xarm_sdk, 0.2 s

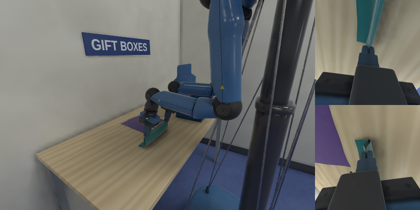R 402 0 85, 24 1 -97, -97 -3 -24, 3. L 395 214 84, 24 1 -97, -97 -3 -24, 2. Base. Camera -65 743 471, 56 -77 -31, -82 -57 -4
right.set_servo_cartesian([402.5, -0.3, 84.7, -165.9, 0.2, -88.3])
right.set_gripper_position(23)
left.set_servo_cartesian([395.5, 213.5, 84.4, -166.1, 0.1, -88.3])
left.set_gripper_position(22)
base.move(0.0, 0.0, 0.0)

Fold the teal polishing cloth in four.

right.set_servo_cartesian([380.4, -1.8, 67.3, -163.9, 0.3, -88.3])
right.set_gripper_position(36)
left.set_servo_cartesian([373.5, 213.0, 67.0, -164.1, 0.1, -88.3])
left.set_gripper_position(24)
base.move(-0.1, 0.0, 0.0)
